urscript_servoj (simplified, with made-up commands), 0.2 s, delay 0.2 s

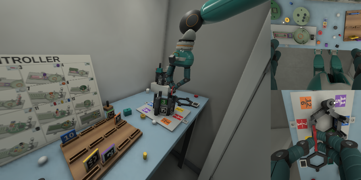R joints 82 110 -88 118 98 -64 25, 348 -458 161, 8 1 -100, 100 0 8, 0, tips 0 -9 144, 12 7 146, -12 7 146. L joints 121 64 -89 107 -64 86 -24, 415 142 322, 0 0 -100, 0 -100 0, 126, tips 0 75 145, 12 -74 147, -12 -74 147. Torso joints 477. Base. Head -42 21. Camera 177 -62 289, 69 -63 -36, -67 -74 0
right: servoj([1.4374, 1.9255, -1.5349, 2.0661, 1.7061, -1.1233, 0.4371])
right: rq_move(255)
right: set_thumb([0.000, -0.009, 0.144])
right: set_index([0.012, 0.007, 0.146])
right: set_middle([-0.012, 0.007, 0.146])
left: servoj([2.1103, 1.1206, -1.5527, 1.8710, -1.1106, 1.5012, -0.4255])
left: rq_move(0)
left: set_thumb([0.000, 0.075, 0.145])
left: set_index([0.012, -0.074, 0.147])
left: set_middle([-0.012, -0.074, 0.147])
set_torso([0.477])
set_base([0.000, 0.000, 0.0000])
set_head([-0.7336, 0.3664])

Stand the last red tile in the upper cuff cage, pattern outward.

right: servoj([1.4159, 1.9162, -1.5482, 2.0570, 1.6931, -1.0925, 0.4353])
right: set_thumb([0.000, 0.021, 0.125])
right: set_index([0.012, -0.018, 0.132])
right: set_middle([-0.012, -0.016, 0.133])
